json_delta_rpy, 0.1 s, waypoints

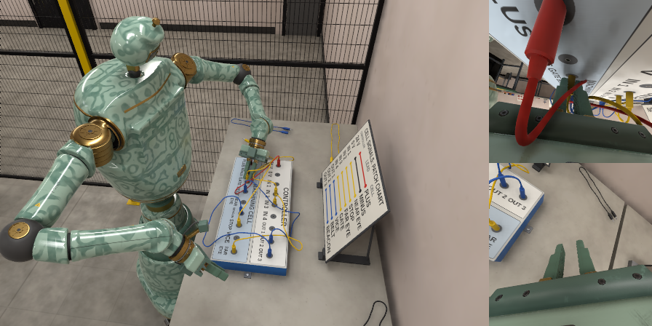R 479 -347 187, 68 18 -71, 66 -55 50, 22. L 359 135 72, -1 -74 -67, 100 -1 0, 12. Base. Camera 743 -767 1024, -30 68 -67, 92 38 -2

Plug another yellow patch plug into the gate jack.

{"right": {"position": {"x": 0.1, "y": -0.4, "z": 0.4}}, "left": {"position": {"x": 0.0, "y": -0.3, "z": -6.0}, "rotation": {"roll": 0.2, "pitch": 0.0, "yaw": 0.0}, "grip": 0.00}, "base": {"forward": 0.0, "left": 0.4, "turn_left": -0.1}}
